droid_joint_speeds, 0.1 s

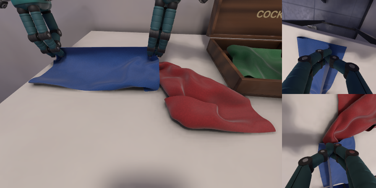R joints 101 28 -93 66 116 -74 -127, 501 5 53, -17 14 -98, -99 1 17, 0, tips 0 0 144, 12 1 146, -12 6 147. L joints 92 61 -94 79 115 -74 -142, 501 257 40, -17 -16 -97, 97 13 -19, 0, tips 0 -2 143, 12 -2 145, -12 -5 148. Torso joints 481. Base. Head 6 41. Camera 192 8 184, 75 8 -66, 10 -99 0

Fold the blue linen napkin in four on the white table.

[-0.05, -0.09, 0.01, -0.20, -0.01, -0.03, -0.12, 1.00, 0.000, 0.000, 0.000, 0.000, 0.000, 0.000, 0.000, 0.000, 0.000, -0.04, -0.12, 0.01, -0.20, 0.00, -0.01, -0.07, 1.00, 0.000, 0.000, 0.000, 0.000, 0.000, 0.000, 0.000, 0.000, 0.000, 0.000, 0.000, 0.000, 0.00, 0.00, 0.00]
